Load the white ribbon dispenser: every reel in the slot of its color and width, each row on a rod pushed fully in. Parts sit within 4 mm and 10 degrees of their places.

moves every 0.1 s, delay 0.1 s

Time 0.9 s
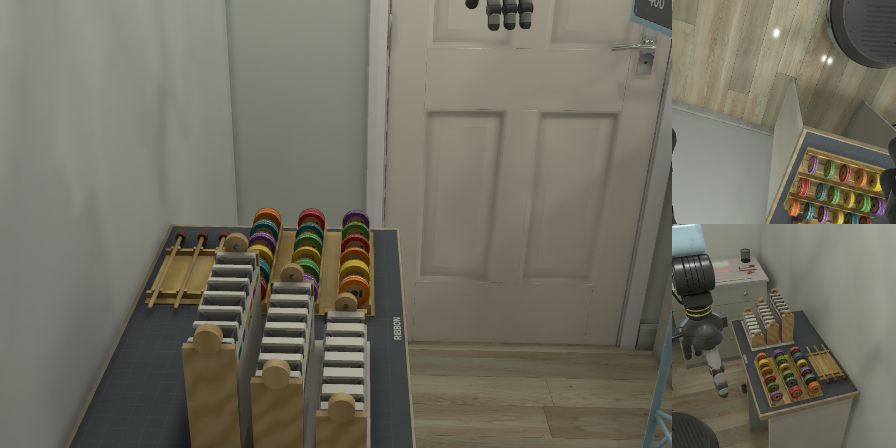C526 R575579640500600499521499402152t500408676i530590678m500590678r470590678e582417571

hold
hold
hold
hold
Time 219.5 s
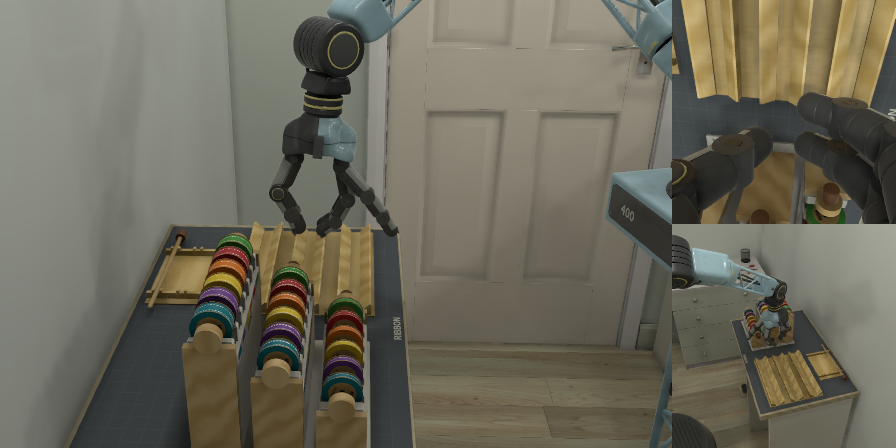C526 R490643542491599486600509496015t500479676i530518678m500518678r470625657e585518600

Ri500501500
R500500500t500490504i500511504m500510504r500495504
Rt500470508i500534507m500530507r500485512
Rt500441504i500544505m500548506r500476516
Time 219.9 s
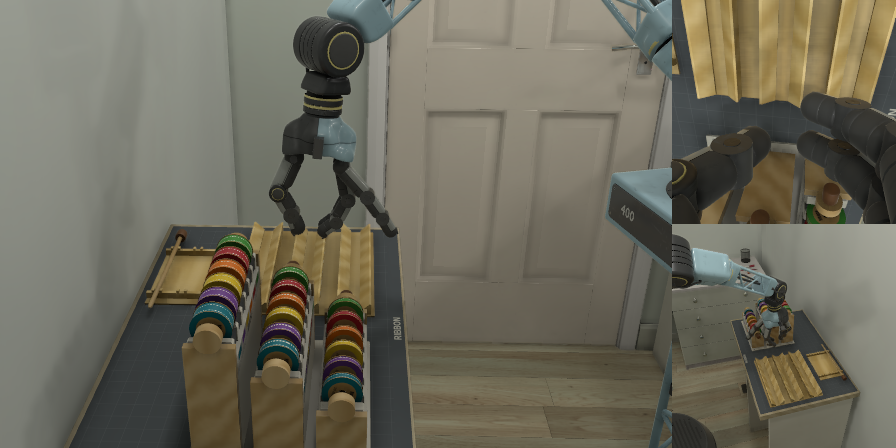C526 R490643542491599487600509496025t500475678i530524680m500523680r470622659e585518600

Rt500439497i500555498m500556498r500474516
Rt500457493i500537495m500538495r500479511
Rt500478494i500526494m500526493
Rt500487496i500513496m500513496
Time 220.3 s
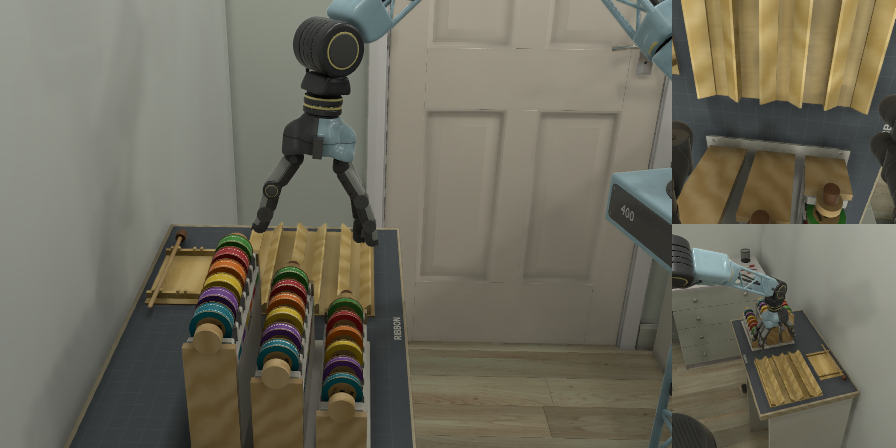C526 R490643542491599487600509496141t500415679i530580681m500580681r470594677e585518600

Rt500492497
R499500500t500499498i500501499m500500499r500497500
R495501503500500501500t500505499i500495499m500495499r500494500
R490503507501500502500t500508499i500491499m500492499r500492500
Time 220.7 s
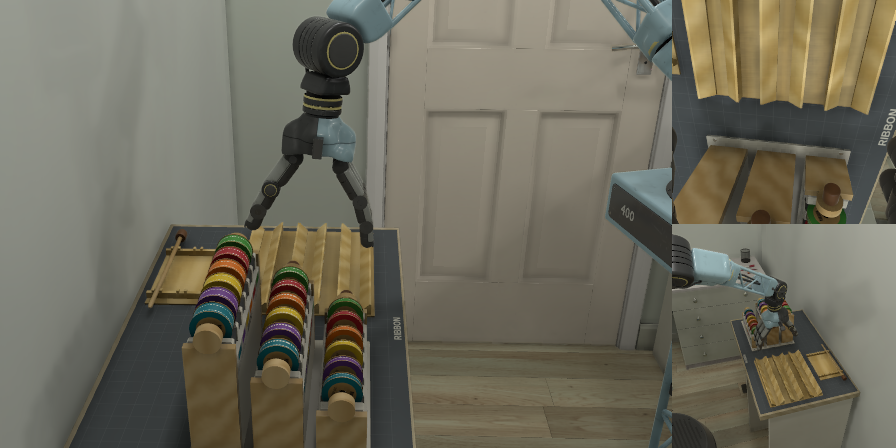C526 R490643542491599487600509496152t500409676i530589679m500588679r470589678e584518600

R487505510502500503500t500509500i500490500m500491500r500491500
R485505510502501504500t500510500i500490500m500490500r500490500
R483505511502501505500t500509500i500490500m500489500r500490500
R483504512502501505500t500507500i500489500m500489500r500490500
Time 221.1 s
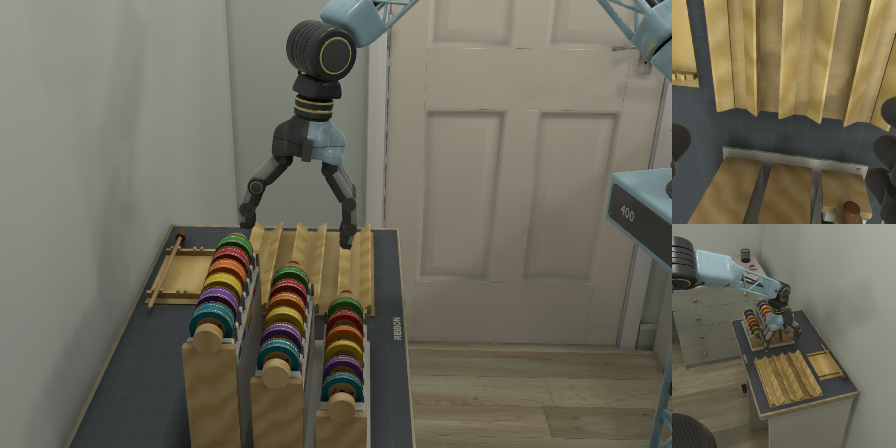C526 R484645546486598489599514495133t500420676i530576678m500576678r470577678e583519600

R484505511502500504500t500506500i500489500m500489500r500489500
R484505511502500504500t500506499i500489500m500489500r500489500e495506503
R483505511502500505500t500507499i500489500m500489500r500489500
R483505512501501505500t500508499i500489500m500489500r500489500
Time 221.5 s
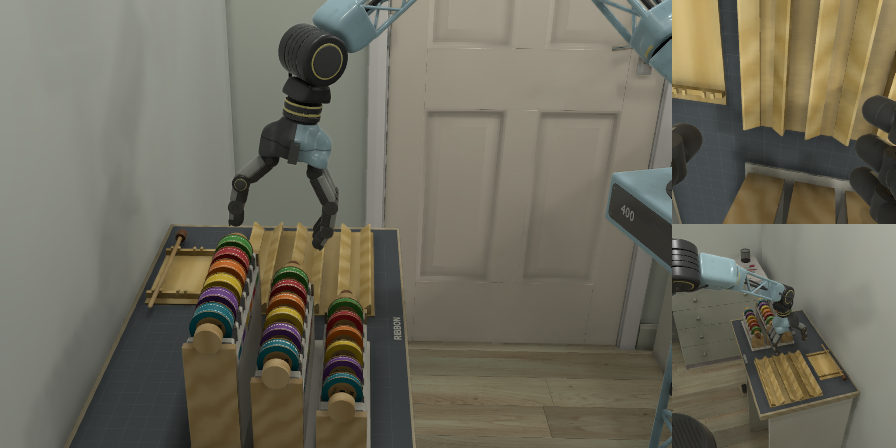C526 R477647551480598491598520496111t500428676i530562678m500562678r470563678e580521600

R484505511501501504500t500509500i500489500m500489500r500488500
R484505511502501504500t500510500i500489500m500488500r500488500
R483505511502500505500t500510500i500488500m500488500r500488500
R483505511502500505500t500511500i500488500m500488500r500489500
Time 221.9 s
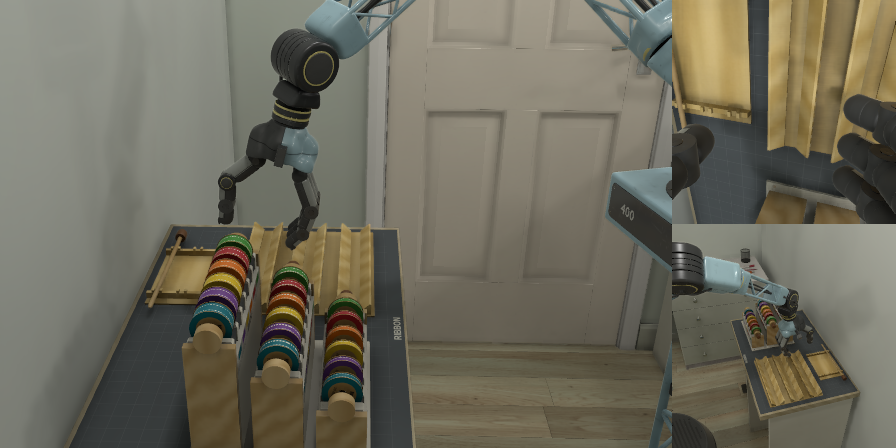C526 R469650556474596493597526495088t500437676i530549678m500549678r470549678e578523601

R484505511502501504500t500511500i500488500m500488500r500489500
R483504511502501504500t500510500i500488500m500488500r500488500
R484505511502500505500t500510500i500488500m500488500r500488500
R484505511502500505500t500511500i500488500m500489500r500488500
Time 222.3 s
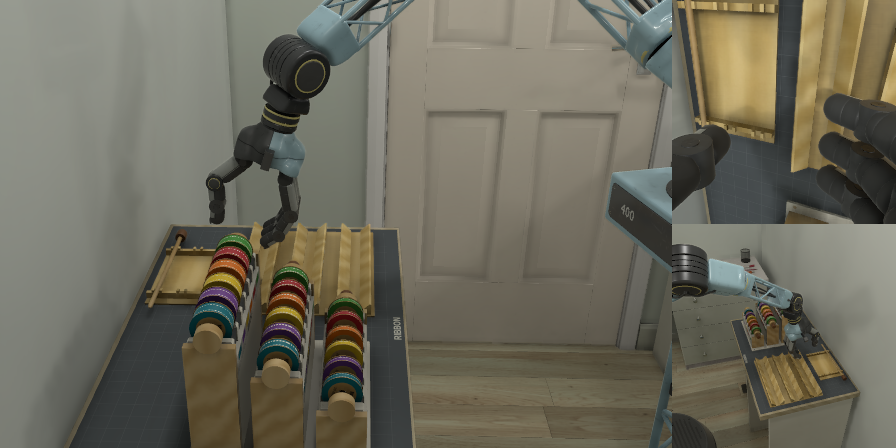C526 R462652560469595496595531495062t500449676i530535678m500535678r470536678e575525600

R484505511502501504500t500512500i500489500m500489500r500488500
R483505511502501504500t500512500i500489500m500489500r500488500
R483504511502500505500t500512500i500494500m500495500r500494500e494507500
R484505512502500505500t500512500i500495500m500495500r500495500
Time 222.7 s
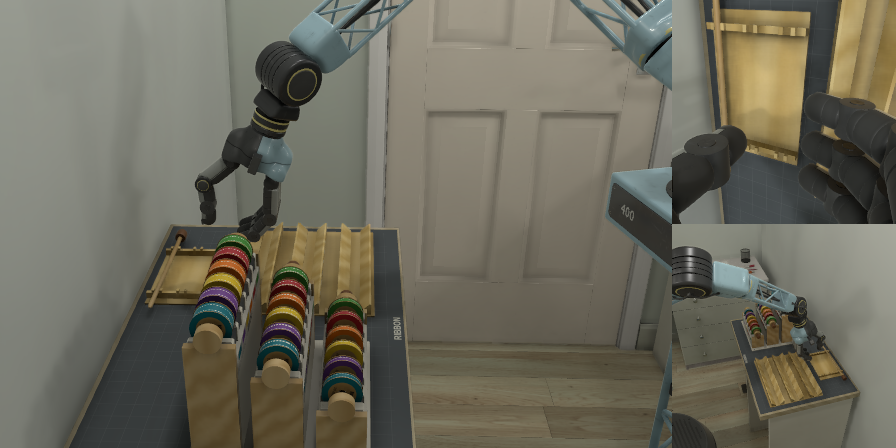C526 R456654564464593498593536495039t500460676i530523678m500523678r470523678e573527600

R484505511502501505500t500512500
R484505511502501504500t500512500
R485504509502500504500t500503499i500498499m500497499r500497499
R488504509501500503500t500507497i500495498m500495498r500495498
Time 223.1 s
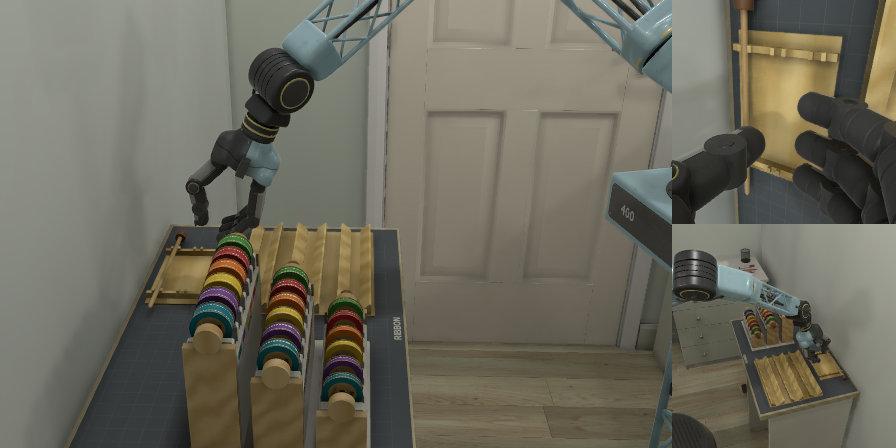C526 R449656569458591501591542496021t500474676i530518678m500518678r470519678e570530600

R493501505t500502500i500501500m500501500r500500499
Rt500502500i500500501m500500501r500499500
Rt500506498i500498499m500498499r500498499
Rt500512496i500494498m500494498r500494499
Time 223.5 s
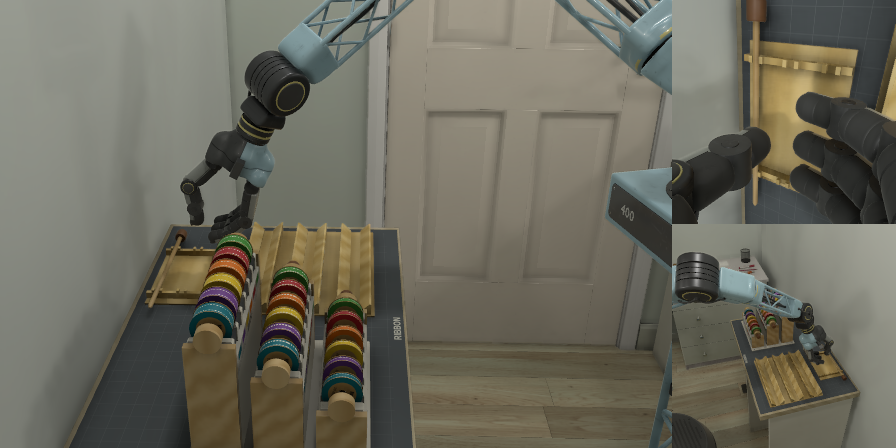C526 R445657572455590502589545496016t500478675i530517678m500517678r470516677e569531600

R499501500t500501501i500502500m500502500r500502501
R493503500t500498501i500502501m500502501r500502501
R485506500t500495503i500505502m500504502r500505502
R474513501i500502501m500502501r500503501
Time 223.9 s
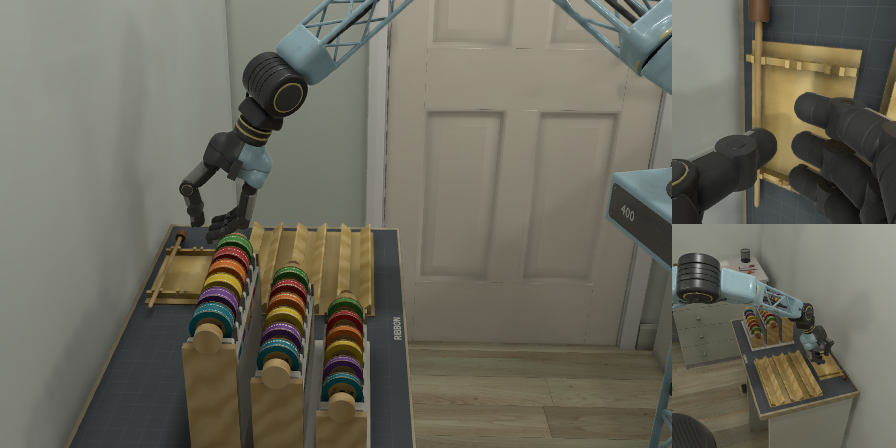C526 R443658572455590502589545496011t500482674i530516678m500516677r470516678e568532599

R468519501e476529498
R473520501e479526498
R484515501501501501500e486517498
R493507501e494507498
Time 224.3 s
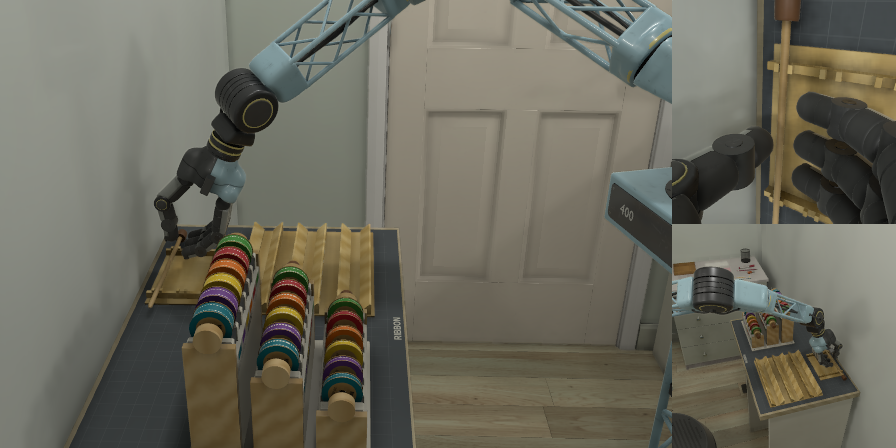C526 R433664572456590501590544496014t500480676i530517678m500517678r470518678e559543599

Re498501498
hold
hold
hold
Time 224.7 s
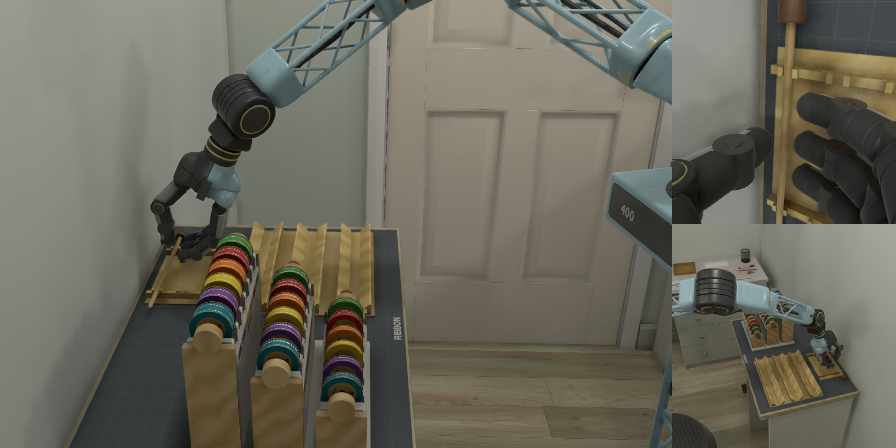C526 R431666572455589502589545496014t500480676i530517678m500518678r470518678e557544598

hold
R499504499
R497508499
R493514498
R492517498
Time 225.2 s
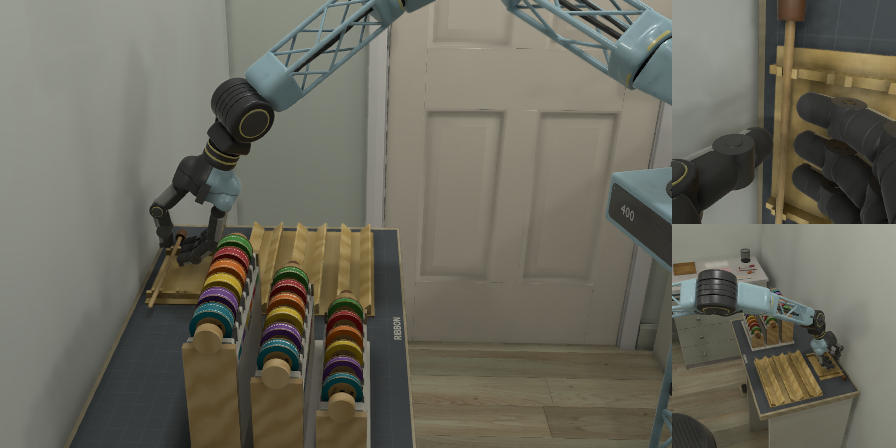C526 R430668572455589502589545496014t500480676i530517678m500518678r470518678e556545598

R493516498
R495511500t500502500i500498500m500498500r500497500
R498506500t500505500i500495500m500495500r500494500
R499505500t500505500i500495500m500495500r500495500
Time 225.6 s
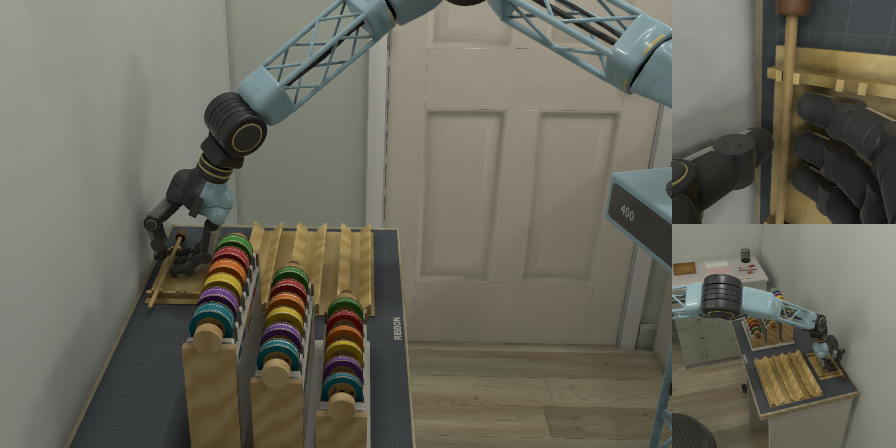C526 R427674572455589502589545496012t500480676i530516678m500516678r470516678e553550597

Rt500505500i500495500m500495500r500495500
Rt500505500i500495500m500496500r500496500
Rt500500499i500499500m500501500r500501500
Rt500508497i500497499m500497499r500497499
Rt500515493i500494497m500493497r500493497
Rt500521490i500490496m500490496r500490496
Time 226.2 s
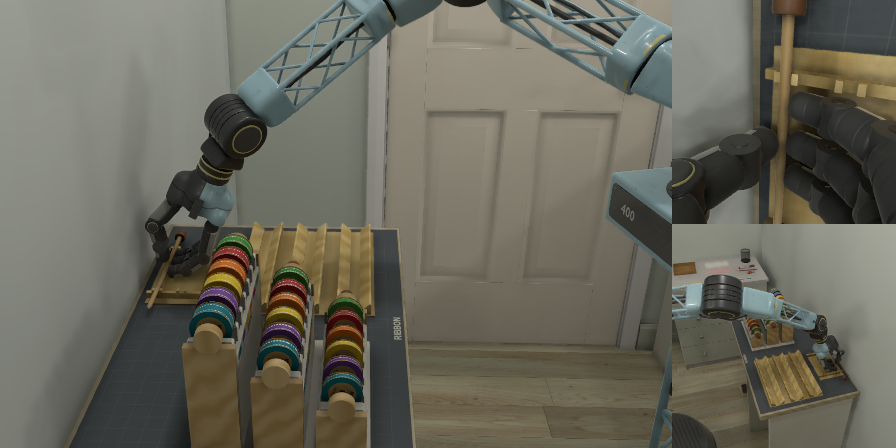C526 R427675572455589502589545496003t500485676i530511678m500511678r470511678e552551597

R500501500
R502495499500500499500i500490496m500490496r500490496
R505486499500500498500
R512472498500500496500e513485505
R520461496500500494500
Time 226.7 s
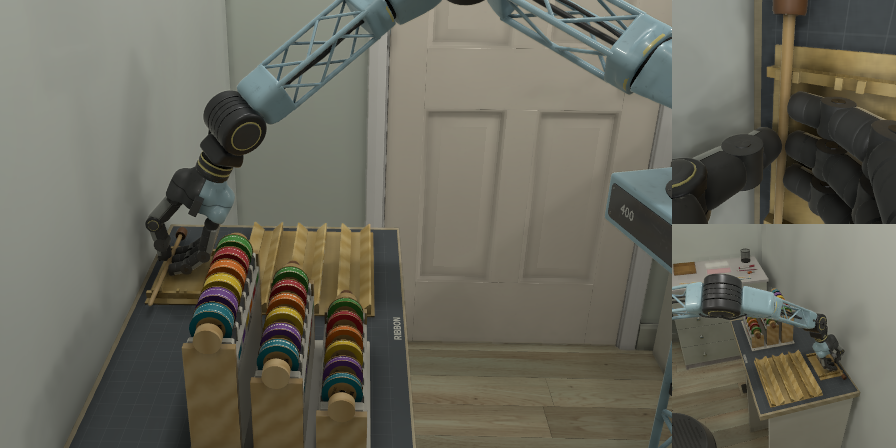C526 R428672572456590502590544496001t500486675i530511678m500511677r470511677e553549597

R529458492499500493500
R535461486499500492500
R538464484499500491500
R539465483500500491500e522471498
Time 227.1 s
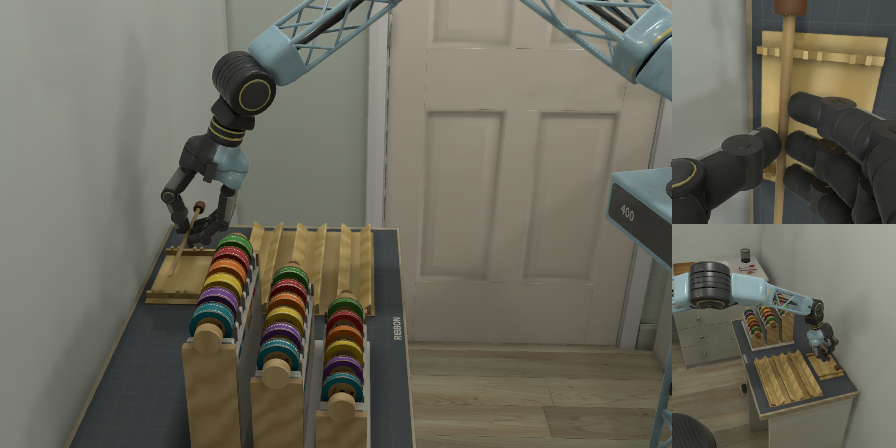C526 R439656568464593502593536495001t500486675i530511678m500511677r470510677e562537598

R541465483500500491500
R541466482499499491500
R538467482499499492500
R534471483499500492500
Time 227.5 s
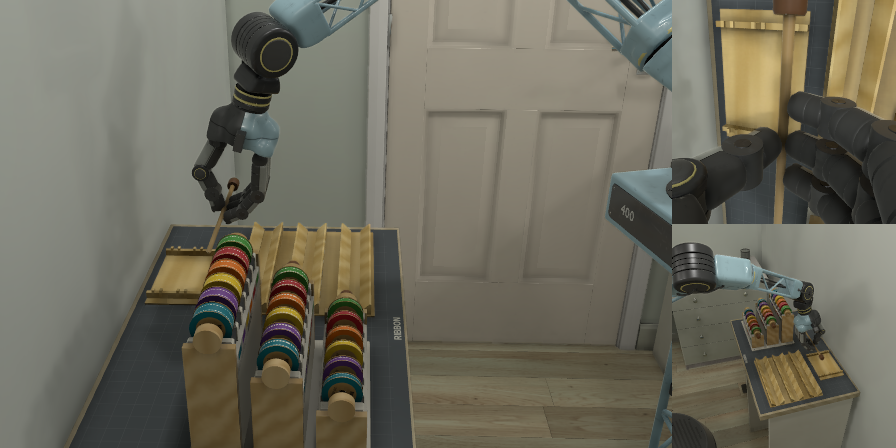C526 R454644562474597502596526495001t500486675i530511678m500510677r470510677e571524596

R523481483
R511491484
R503498490
hold
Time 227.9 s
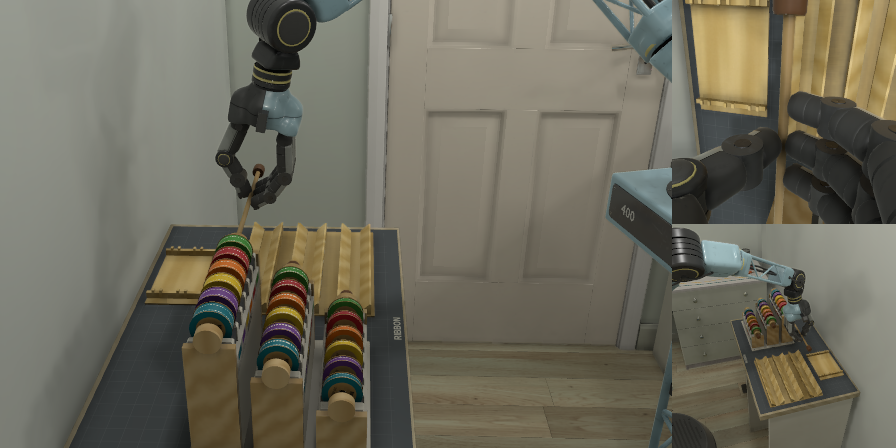C526 R466634554481598501598519495001t500486675i530511678m500510677r470510677e577516593

R500500499500500499500
R500500500
hold
R500499500
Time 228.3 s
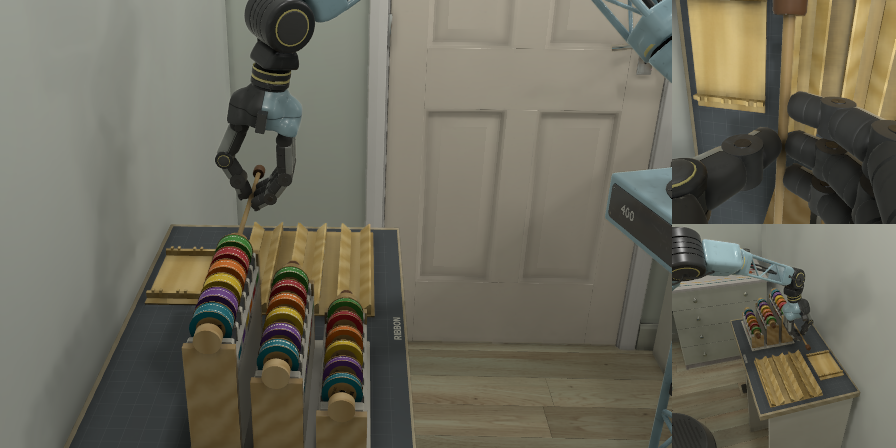C526 R467634553483598501598517496001t500486675i530511678m500510677r470510677e576517592

R500499497
R499500493500499500500
R499500491
R500500491
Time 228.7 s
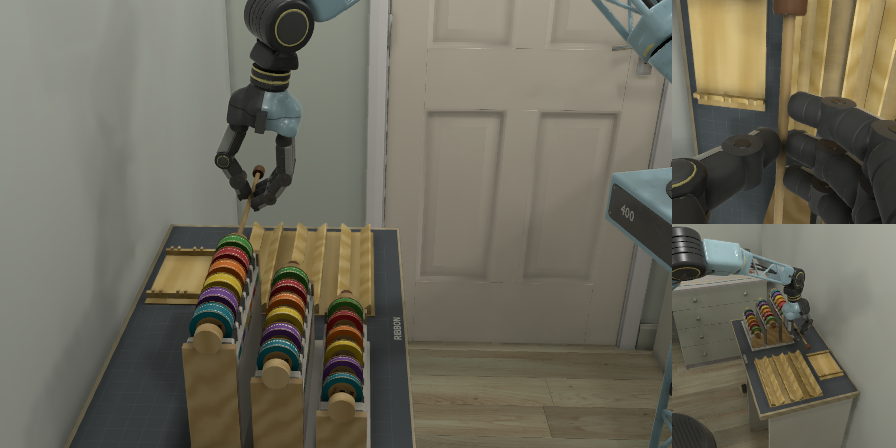C526 R466633552483598501598517496001t500486675i530511678m500510677r470510677e575516592

R500499492
R500499493e498501500
hold
hold
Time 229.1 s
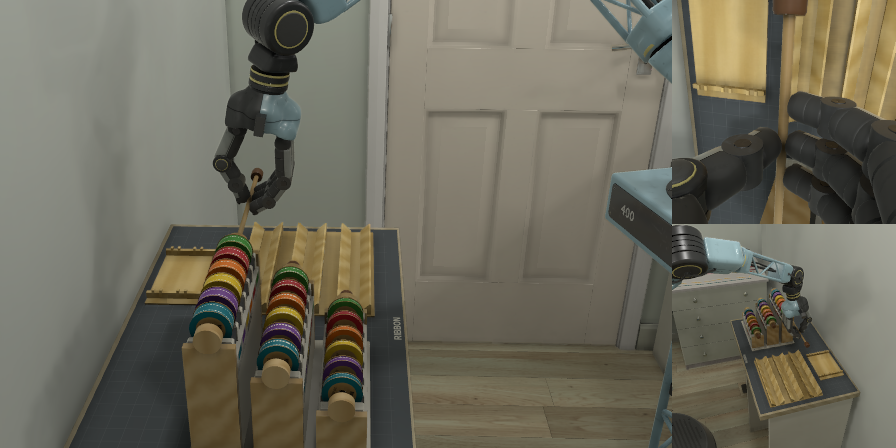C526 R466633549483598501598517496001t500486675i530511678m500510677r470510677e574516591

R500500500
hold
R500500499
R500500497
R500500495
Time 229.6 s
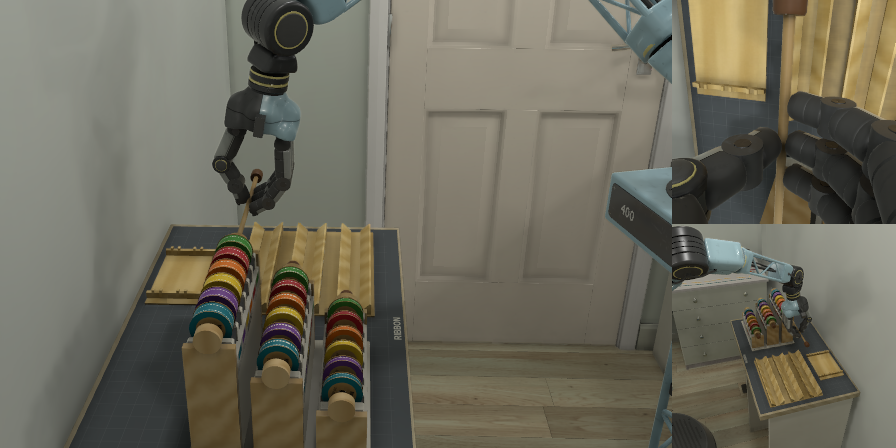C526 R466633548483598501598517496001t500486675i530511678m500510677r470510677e574517591

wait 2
R500499496
R500500495
R500500494t500519492i500489495r500489496
hold
R500499494
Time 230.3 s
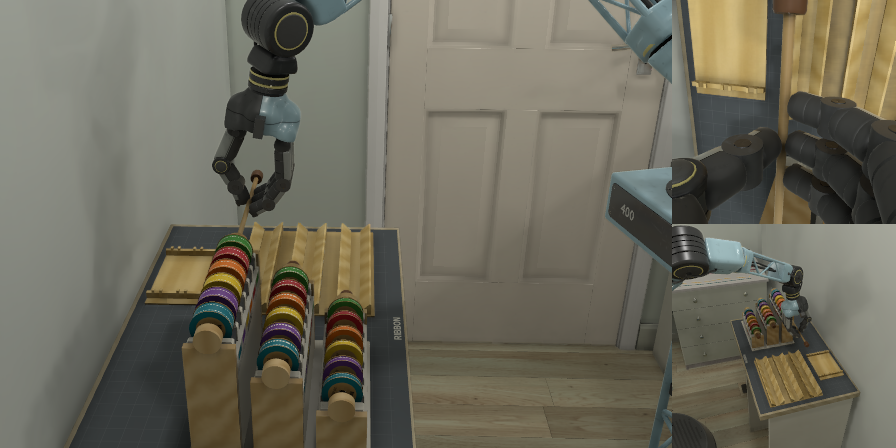C526 R466633548483598501598517496001t500486676i530510678m500511678r470510678e574516590

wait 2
R500500497
R500500499
R500500502
R500499503
hold
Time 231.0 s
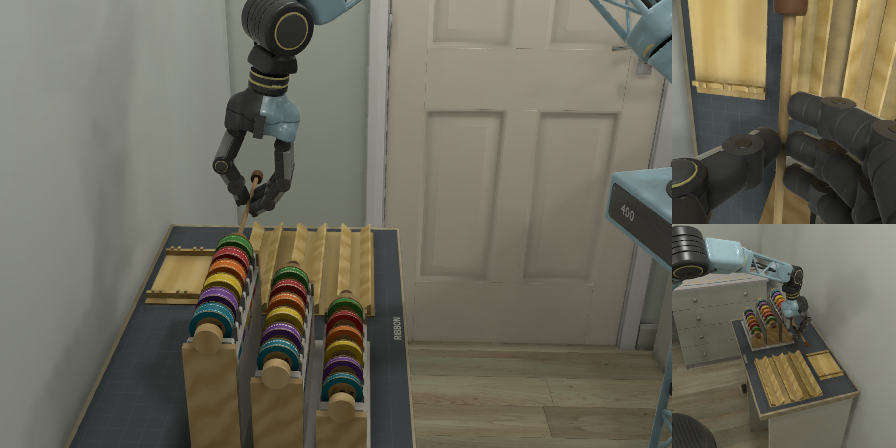C526 R466633548483598501598517496001t500486676i530510678m500511677r470510678e574516591

hold
hold
R500500503
hold
hold
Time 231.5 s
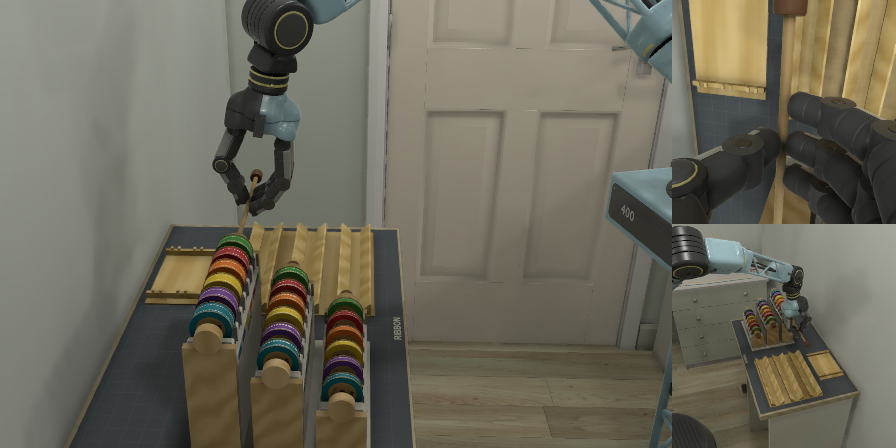C526 R466633548483598501598517497001t500486676i530510678m500510677r470510678e574516591

R500500502
hold
hold
R501500507
R500502514
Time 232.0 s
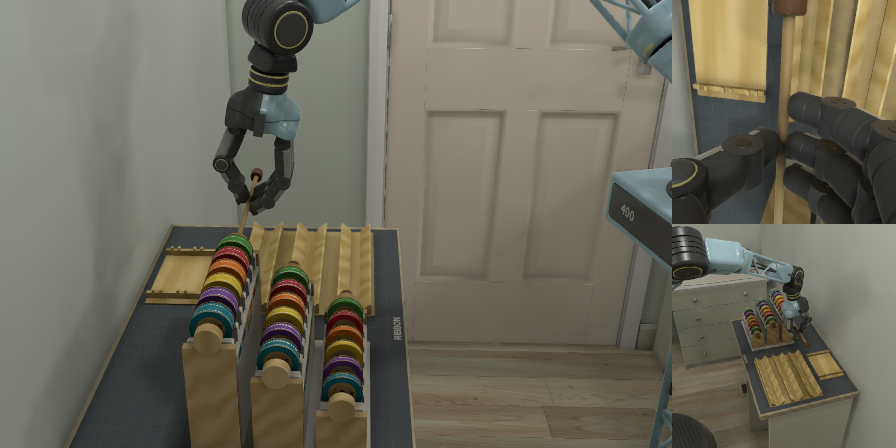C526 R466633549483598501598517496001t500486676i530510678m500510677r470510678e574516591

R493512521500500498500
R484523524500500496500
R476534524500501494500
R473539522500501494500e467543507
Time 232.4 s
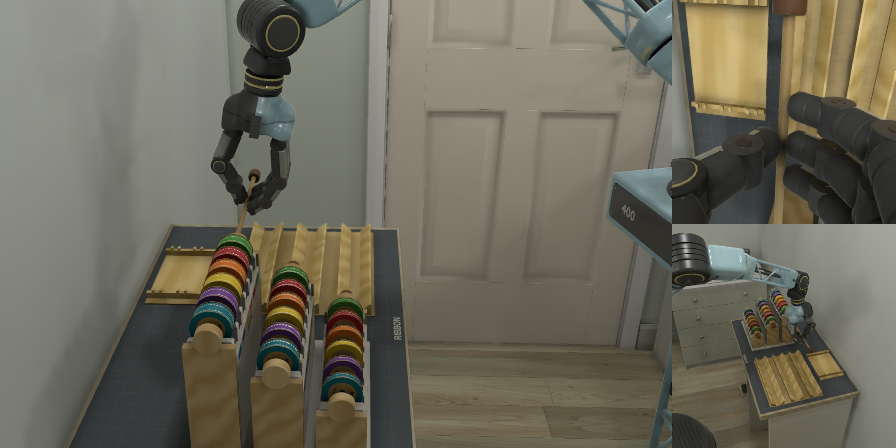C526 R465636555484599501599516496001t500486676i530510678m500510677r470510678e572522594

R472541521500500493500
R472542521500500493500
R475543518500500495500
R480542514501500496500
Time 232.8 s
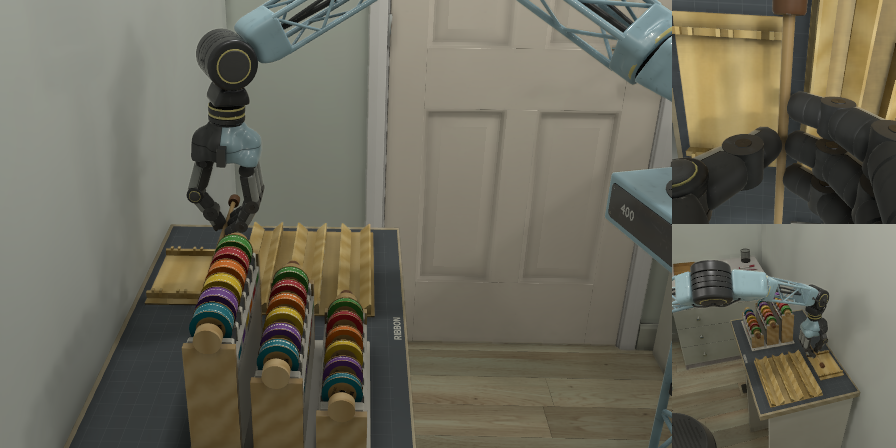C526 R453653565495600500600505496001t500486676i530510678m500510677r470510678e557541596

R489536508
R496529502e492520501
R500519500e497512503
R501512500t500514494i500492497m500492497r500491496
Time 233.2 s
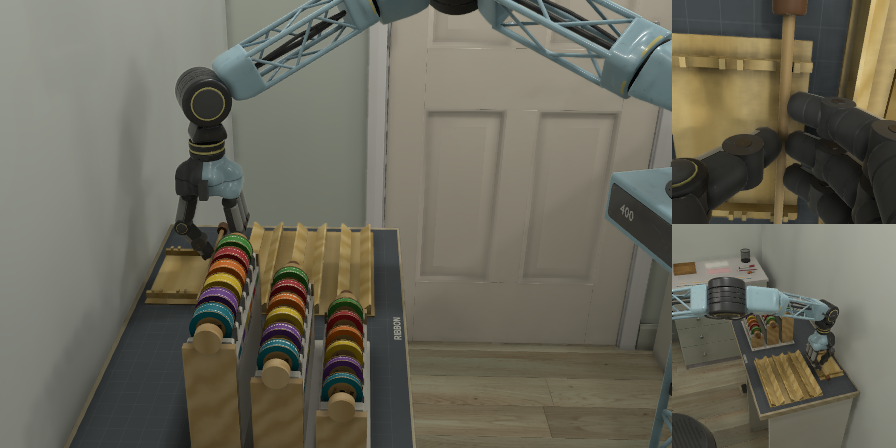C526 R446669570501600500600499496001t500486676i530510678m500510677r470510678e549554595

R500505499t500505498i500497499m500497499r500497499
Rt500499500i500501500m500501500r500501500
hold
Rt500499500i500501500m500501500r500501500
